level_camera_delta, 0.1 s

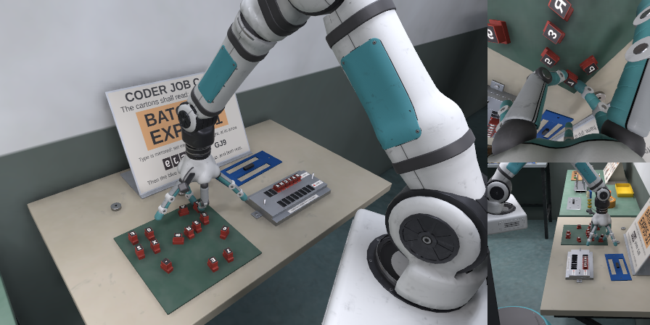R -83 579 685, 0 100 0, -39 0 92, 85, tips 0 -17 147, 112 -36 129, 10 14 149, -69 95 129, -112 -36 129. Camera 604, 3 55 84, 100 -6 0

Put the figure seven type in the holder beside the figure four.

R500499500500500500498t500500500i500500500m500496499r500500500l500500500
